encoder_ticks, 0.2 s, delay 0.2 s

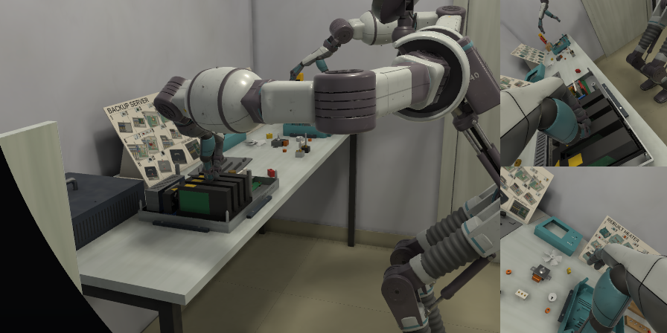R joints 61 105 -23 127 82 -55 38, 581 -464 1014, 0 0 -100, 100 0 0, 119, tips 21 -28 143, 30 144 145, 6 145 145. L joints 140 83 -110 102 127 -76 -77, 591 461 910, 0 0 -100, 0 100 0, 0, tips 21 -50 153, 30 -64 155, 6 -63 154. Torso joints 338. Base. Camera -32 1628 1325, 38 -88 -29, -92 -39 -4
2742,3242,1789,3495,2981,1417,2479,119,21,-28,143,30,144,145,6,145,145,3646,2989,796,3203,3498,1181,1170,0,21,-50,153,30,-64,155,6,-63,154,338,0,0,2048

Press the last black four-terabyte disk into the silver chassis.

2738,3236,1796,3494,2979,1410,2480,119,22,-28,143,30,144,145,6,144,146,3629,2987,793,3198,3497,1194,1158,0,22,-61,150,30,-57,152,6,-61,153,338,0,0,2048
